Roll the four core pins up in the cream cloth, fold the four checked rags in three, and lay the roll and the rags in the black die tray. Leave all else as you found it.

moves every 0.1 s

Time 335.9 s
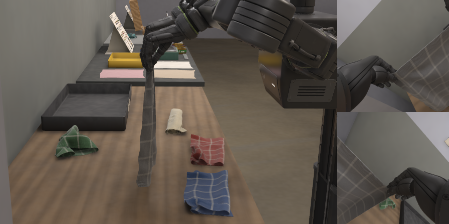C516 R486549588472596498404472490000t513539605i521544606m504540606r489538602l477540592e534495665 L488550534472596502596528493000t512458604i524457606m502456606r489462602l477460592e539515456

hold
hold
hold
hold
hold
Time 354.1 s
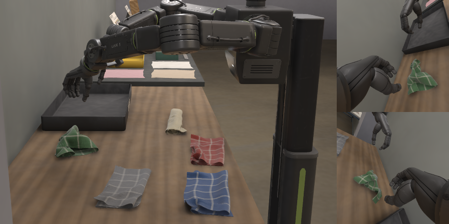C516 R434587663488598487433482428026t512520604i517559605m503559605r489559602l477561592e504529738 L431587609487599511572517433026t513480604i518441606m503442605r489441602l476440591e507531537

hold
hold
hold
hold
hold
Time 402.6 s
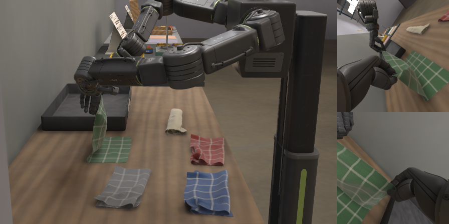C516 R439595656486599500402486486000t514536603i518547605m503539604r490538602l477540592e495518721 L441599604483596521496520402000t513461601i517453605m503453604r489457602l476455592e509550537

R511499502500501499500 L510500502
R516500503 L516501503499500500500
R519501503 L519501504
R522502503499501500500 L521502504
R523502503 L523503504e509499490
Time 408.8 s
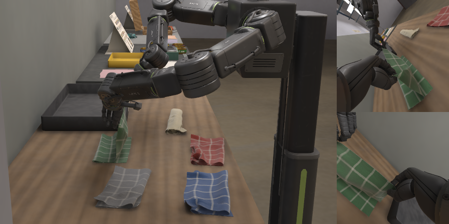C516 R460606657488599500402488487000t514536603i518547605m503539604r490538602l477540592e496525725 L458611606484597521496520402000t513461601i517453605m503453604r489457602l476455592e517553530

R518516502500500497500 L518516502500500498500
R515513502500500497500 L515514501
R510508501 L510508501
R506504501 L506504501
hold
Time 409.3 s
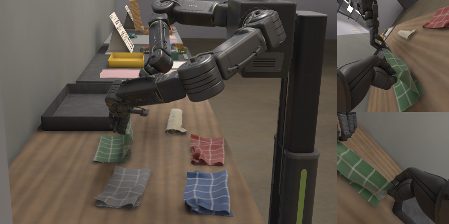C516 R465611658491600500401491487000t514536603i518547605m503539604r490538602l477540592e496529725 L463616606486597521496520402000t513461601i517453605m503453604r489457602l476455592e519555529

hold
hold
R504502501500500498500 L504502500500501498500
R507505501500500495500e501505502 L507505501500501496500
R509508501500500493500e502509505 L509507501500500494500
R508509502500500491500e502509504 L509509501499500494500
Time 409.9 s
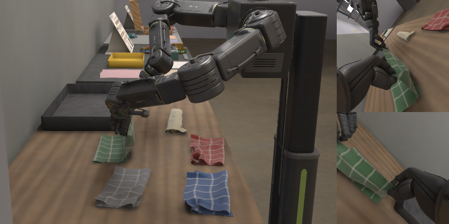C516 R467612658496600500401496487000t514536603i518547605m503539604r490538602l477540592e496530726 L465617606490597521496521402000t513461601i518453605m503453604r489457602l476455592e519556529

R505511502500500490500e501507502 L506510501499500493500
R502512502500500489500 L503511502500500493500
R496513502500500489500 L498512502500500493500
R492513501500500488500 L493512501500500494500
R488514501500500487500 L490512501499500494500
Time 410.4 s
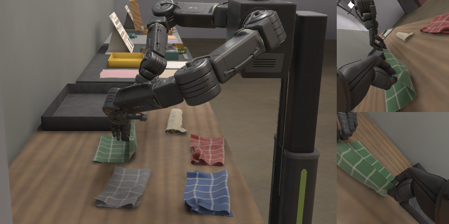C516 R467618659511599500401511487000t514536603i518547605m503539604r490538602l477540592e496532726 L465622607500598520498520402000t513461601i518453605m503453604r489457602l476455592e517559533

R486514501500500487500 L488512501499500494500
R483514502501500487500m501495498e494505488 L485511502498500495500
R481514502501500487500e495512489 L483510502496500496500e482503522
R478515502500500487500 L481509502495500497500e481501524
R477515502500500487500 L480509502495500497500e481500526
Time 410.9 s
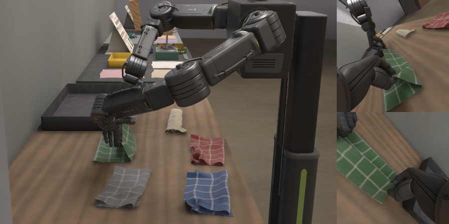C516 R460624659531595501406531487000t514536603i518547605m504539605r490538602l477540592e494535721 L459627607507598517500517401000t513461601i518453605m503453604r489457602l476455592e511561540

R477515502500500487500 L480509502495500499500
R478514501500500487500 L481508502494501502500
R479513501500500488500 L482506502494501504500
R480513500500500489500 L483505502494500505500
R482511500500500490500 L484505501494500504500
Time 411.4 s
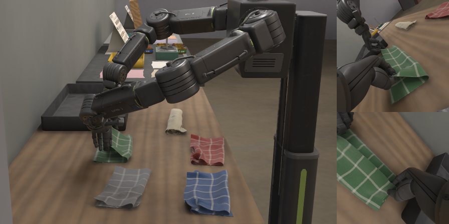C516 R451630660548587502413548488000t514536603i518547605m505539605r490538602l477540592e491542713 L450631608506599509499510400000t513461601i518453605m503453604r489457602l476455592e505561549

R483511500500500491500 L485504501495500504500
R485510501500500492500 L486503501496500504500
R487508501500500493500 L488502500496500504500
R493505500 L493501501
R497502500
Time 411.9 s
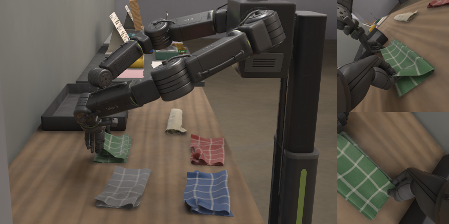C516 R444634660559581501420558488000t514536603i518547605m505539605r490538602l477540592e490550704 L444633608501600503498503400000t513461601i518453605m503453604r489457602l476455592e503561554

hold
L501499500
hold
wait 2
R503498501t500513494i499490496m499496497r500501501l499501500 L502501500t501491497i499509497m500503499r500499500
R504497501t499506498i499494498m499501499r499505501l499504500 L503503500t501499500i500504499m500500499r500496500l500497500
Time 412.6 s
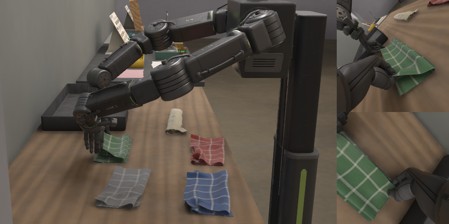C516 R444634660559581502420558488000t514536603i518547605m504539605r490538602l477540592e490550703 L444633608500600503498503400000t513461601i517453605m503453604r489457602l476455592e503561555

R505497501t498495501i499502500m499510500r500510501l499510500 L504504499t500509503i500498500m500497501r500492500l499494500
R504497501t498494502i499501500m500509501r500509500l500508500 L504504498t500511503i500497500m500496501l501494500
R504497501t498487502i499507500m500514501r500509500l500512500 L503503497t499515503i500493500m500493501r500492500l500493500
R503497501i500507500m500510500r500508499 Lt500507501i500496500m500497500r500497500l501496500
R499498501t500494500i500505500m500506500r500507500l500507500 L502500497t500508500i500494500m500494500r500494500l500493500
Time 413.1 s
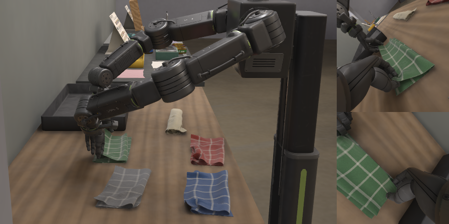C516 R445633660559581501420558488014t512526605i517553605m503553605r489551602l477554592e490549705 L444635607500600503499503400015t513474605i517447605m503447605r489447602l477447592e503562554

R493498501 Lt500501500i500499500m500499500r500498500l500497500
R488498502 L502499497t500506500i500494500m500494500r500493500l500493500
R485498502m500499500 L501499497t500502500i500498500m500498500r500497500l500497500
R485495502 L501500496t500507500i500493500m500493500r500493500l500493500
R485492501 L501498497
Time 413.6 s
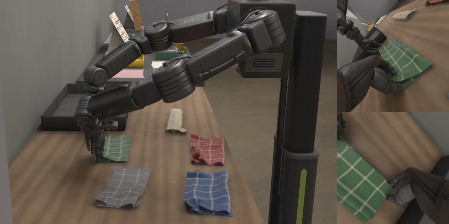C516 R440633660559581501420559488017t513524604i517554605m503554605r490555602l477557592e490551701 L444635606500600503498503400025t513480605i517442605m503441605r489441602l477439592e503562554

R489490501500500502500 L500488498
R494490501500500503500m500501500 L499477499500499500500t500501500i500499500m500499500r500499500l500499500
R498490500500500505500 L500475500500495500500t500501500i500499500
R500489500500499506500t500499500i500501500 L501480501500490500500m500499500r500499500l500499500e501486487
R500489500500499507500e499488510 L503486501500486500500
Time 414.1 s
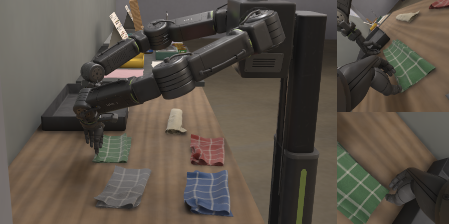C516 R436629661555583502417555487018t513524604i517554605m503555605r490555602l477557592e490549701 L444628605500600503503503400034t512484605i517437605m503438605r489437602l477436592e504559550

R501489499500499507500r500501500l500501500e499486509 L505488501500483500500t500501500i500499500
R502490500500500508500 L507490502500481500500
R503491499499500507500 L508491502500481500500
R503494499499500505500 L507494502500486500500
R502496500
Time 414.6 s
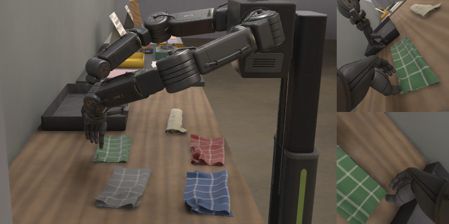C516 R436626660546589502412546487019t513523604i517555605m503555605r490556602l477558592e490543706 L446624606500600502528502404035t512484605i518437605m503437605r489436602l477435592e507553542

hold
hold
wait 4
L502499501
hold
hold
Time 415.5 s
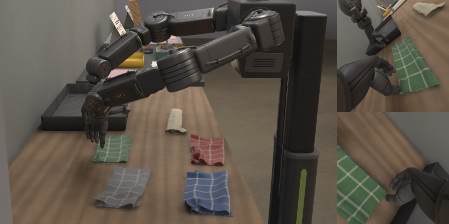C516 R436625660546589502412546486019t513523604i517555605m503555605r490556602l477558592e490543706 L446624606500600503530503405035t512484605i518437605m503437605r489436602l477435592e507553542

hold
R503498500500500502500t500499500i500501500m500501500r500501500l500501500 L502499501500496500500
R504498499500500504500t500498500i500502500m500502500r500502500l500502500 L503498501500492500500t500501500r500499500l500499500
R506497498500501506500 L504498502500488500500
R507497498500501507500t500498500i500502500m500502500r500502500l500502500 L504498503500486500500i500499500m500499500
